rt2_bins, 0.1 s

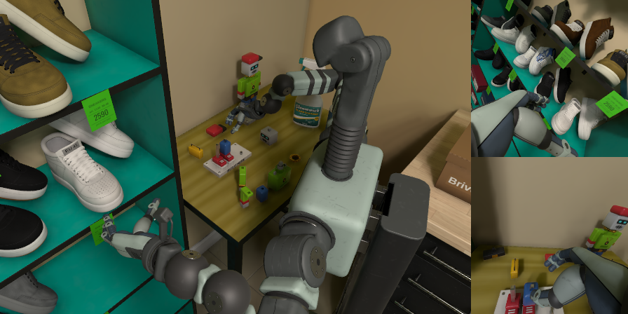R 472 -346 166, 42 38 -82, 63 -78 -4, 44, tips 13 11 104, 20 68 106, 6 68 105, -8 34 55. L 376 303 436, 55 -82 -12, -77 -56 30, 81, tips 13 10 103, 18 -89 104, 3 -89 105, -11 -90 102. Base. Camera 8 647 986, 31 -68 -66, -91 -42 1

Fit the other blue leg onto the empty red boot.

0 113 120 135 117 139 91 114 128 128 128 128 128 128 128 128 128 128 128 128 128 128 128 128 128 128 0 128 128 128 128 128 128 128 128 128 128 128 128 128 128 128
